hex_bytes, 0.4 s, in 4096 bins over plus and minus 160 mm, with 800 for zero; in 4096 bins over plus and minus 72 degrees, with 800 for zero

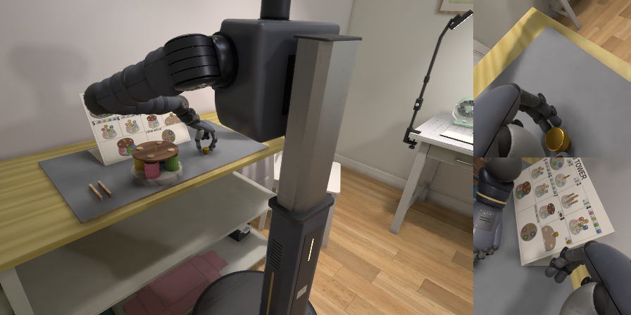R -40 303 1248, 0 100 0, -99 0 -15, 54, tips 15 12 125, 24 81 125, 7 82 126, -10 40 66, -22 40 59. L -106 515 1090, 0 100 0, -82 0 -57, 31, tips 15 -24 124, 23 -70 125, 6 -71 125, -10 -40 66, -22 -39 59. Base. Camera 550, 2 45 89, 100 -4 0

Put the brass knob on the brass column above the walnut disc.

8008008008008008006EE8008008008008008008008008008008008008008008007FC7FF80A800801808C4E7FF8178048027F180680084C804800800800800800800800800800
